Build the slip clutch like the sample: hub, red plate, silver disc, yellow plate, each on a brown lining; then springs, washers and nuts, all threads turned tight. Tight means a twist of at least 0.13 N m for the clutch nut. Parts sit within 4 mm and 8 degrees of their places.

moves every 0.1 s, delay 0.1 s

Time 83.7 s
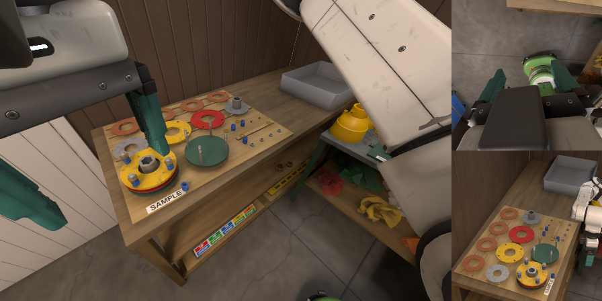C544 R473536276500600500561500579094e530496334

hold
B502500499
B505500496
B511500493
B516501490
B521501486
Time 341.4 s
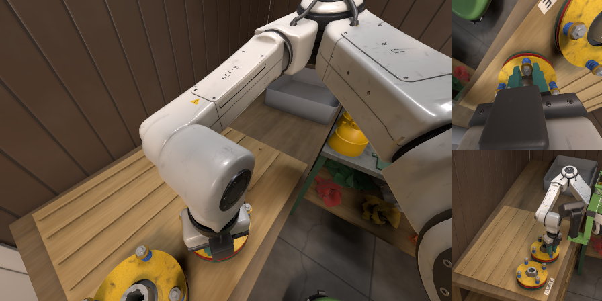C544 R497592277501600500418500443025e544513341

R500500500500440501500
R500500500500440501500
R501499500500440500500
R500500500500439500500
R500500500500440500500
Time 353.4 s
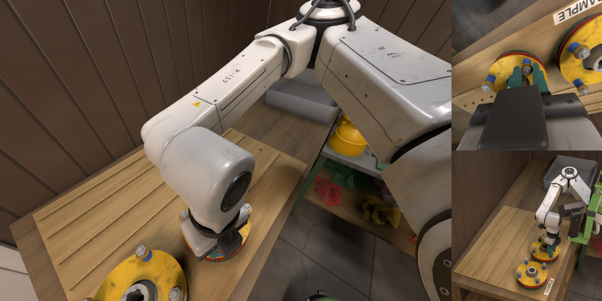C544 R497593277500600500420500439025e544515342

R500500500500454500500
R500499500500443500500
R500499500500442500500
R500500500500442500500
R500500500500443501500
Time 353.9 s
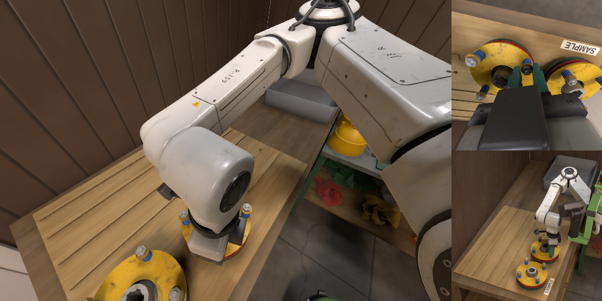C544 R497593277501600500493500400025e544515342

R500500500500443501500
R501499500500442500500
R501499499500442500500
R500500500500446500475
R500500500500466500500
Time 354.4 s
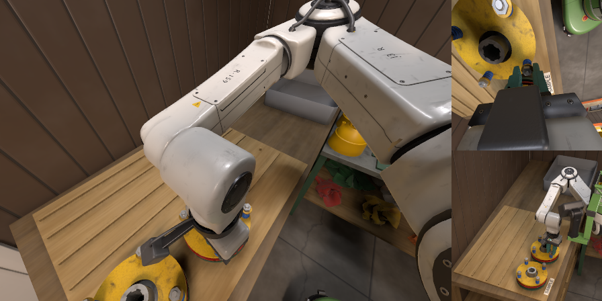C544 R497593277500600500582500443025e544515342

R500500500500487500500
hold
hold
hold
hold
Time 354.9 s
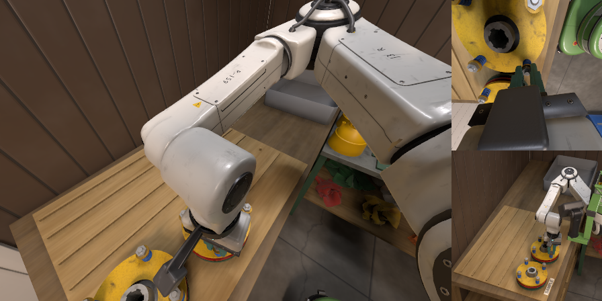C544 R497593277500600500592500461016e544515342

hold
R500499500500522500500
R500500500500544500500
R500500500500554500500
R500500500500555500500
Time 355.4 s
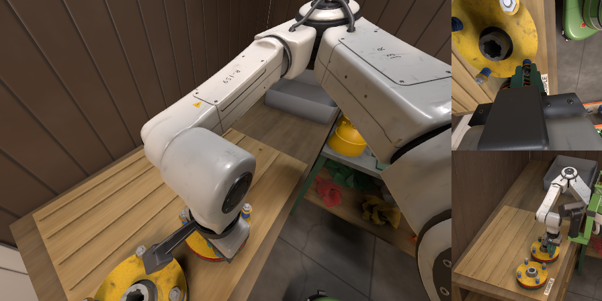C544 R497593277500600500562500422016e544515342

R500500500500555500500
R500500500500552500500
R500500500500534500500
R500500500500514500500
hold
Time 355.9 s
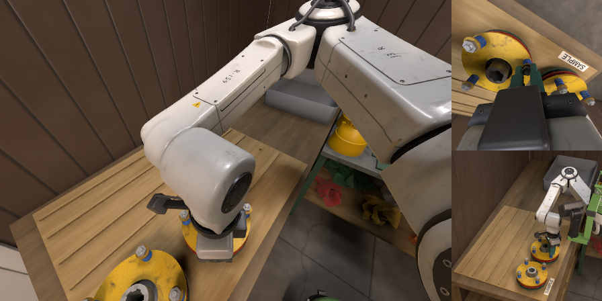C544 R497593277500600500499500400017e544515342

hold
R500499500500501500511
hold
hold
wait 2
R500500500500501500500
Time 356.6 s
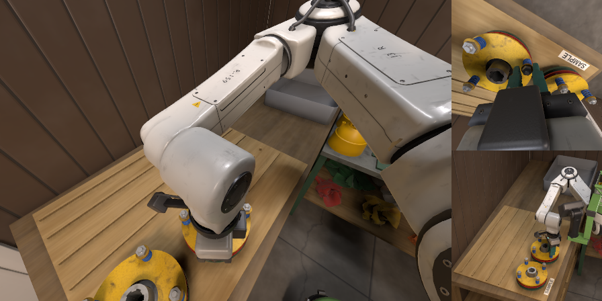C544 R497593277500600500498500400028e544515342

hold
hold
hold
R502488502
R505478506500499500500
R515480518
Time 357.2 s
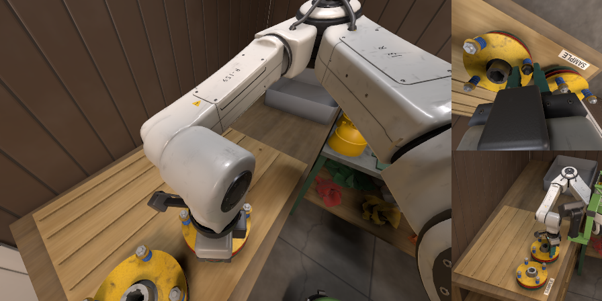C544 R498590277500600500497500400028e548511341

R524489529500498500500
R529495535500498500500
R528499534500498500500
R523504529500498500500
R517506521
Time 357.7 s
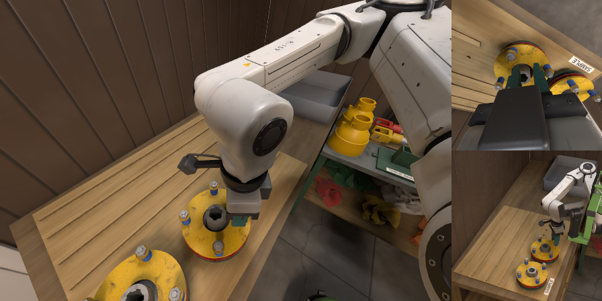C544 R510586293500600500501500400028e579511338

R509504511
R503501504
hold
R500500500
R500501500
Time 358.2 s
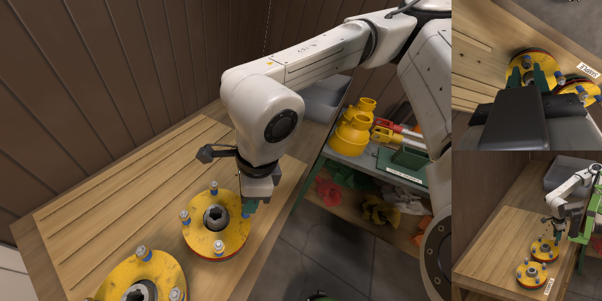C544 R513587297500600500501500400028e584512336

R500506500
R500512499
R500513499
R500511500
hold
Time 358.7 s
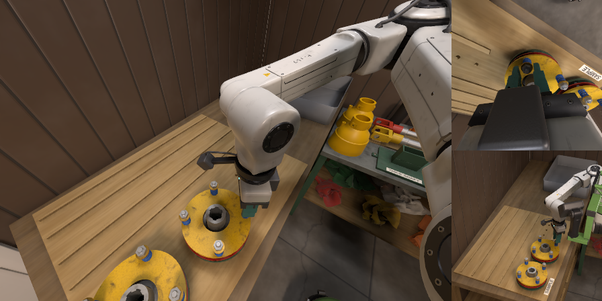C544 R513592297500600500502500400028e583515337

hold
hold
R500500500500500500472
hold
hold
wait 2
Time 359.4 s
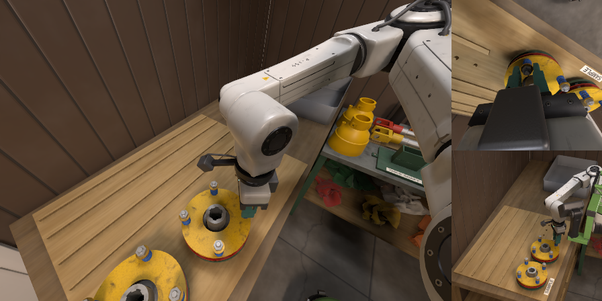C544 R513593297500600500502500400017e583516338

hold
hold
hold
R501500500500515500500
R501500500500530500500
R501500500500537499500
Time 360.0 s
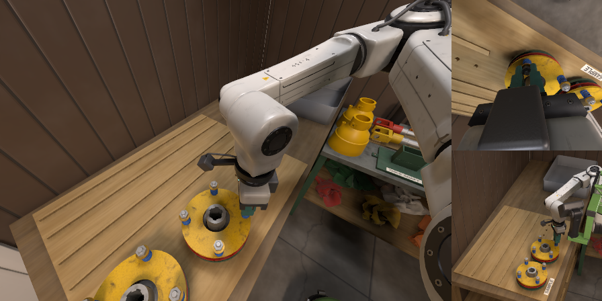C544 R513593297500600500488500401016e583516337

R500500500500536499500
R500500500500524500500
hold
hold
hold
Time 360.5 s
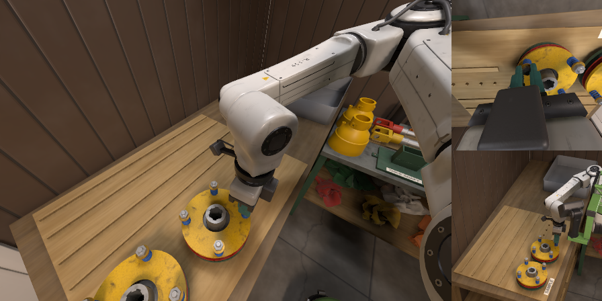C544 R513592296500600500451500413016e582515337

R500500500500501500512
hold
hold
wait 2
R500499500500501500500
hold
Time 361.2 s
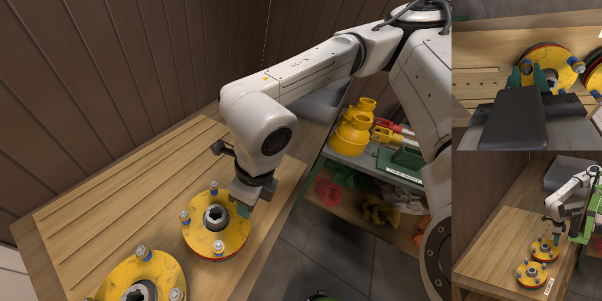C544 R513593297500600500449500414028e583515337

hold
hold
R500483499500500500540e503492497
R499466499500500500540e505481494
R496453499500500500540e503473492
R489449499500500500540
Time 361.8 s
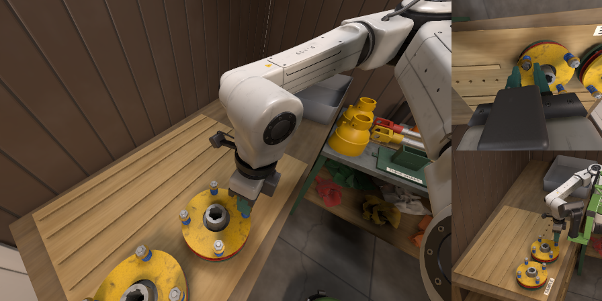C544 R513583297500600500449500414028e584508335

R478451498500500500540
R468459496500500500540
R463473495500500500540e456496510
R465486495500500500540e457507512
R478495497500500500534
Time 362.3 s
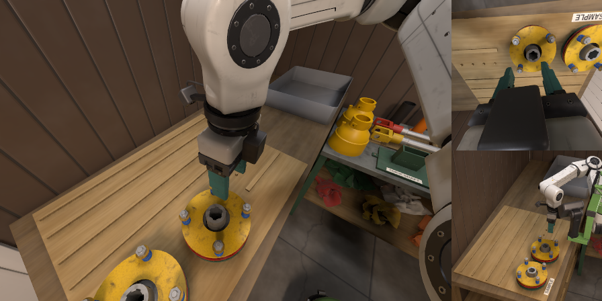C544 R497563295500600500449500414069e568501338

R492498499
R499500500500500500500
hold
hold
hold
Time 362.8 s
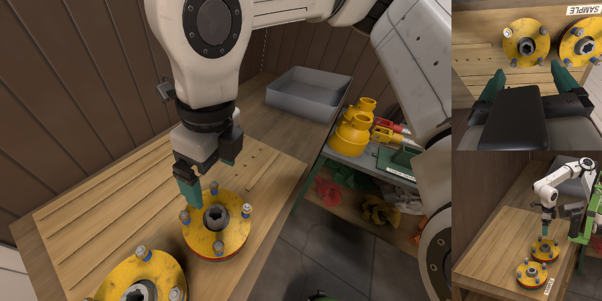C544 R495563295500600500449500414094e565501338

hold
hold
hold
hold
hold
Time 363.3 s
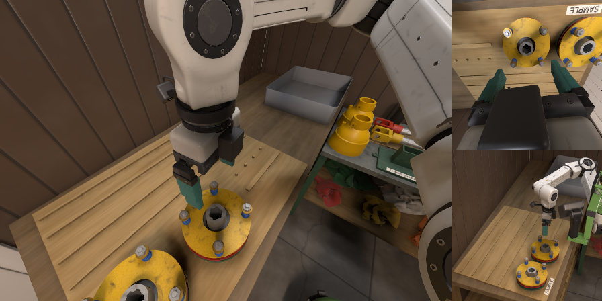C544 R495563295500600500449500414094e565501338

hold
hold
hold
hold
hold
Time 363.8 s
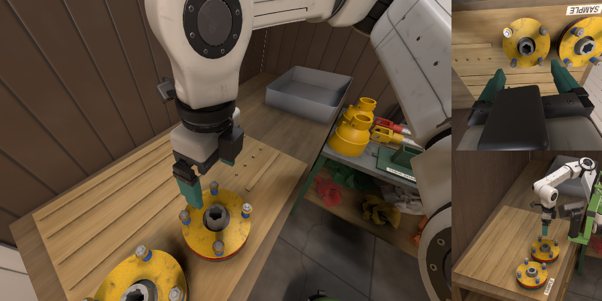C544 R495563295500600500449500414094e565501338

done
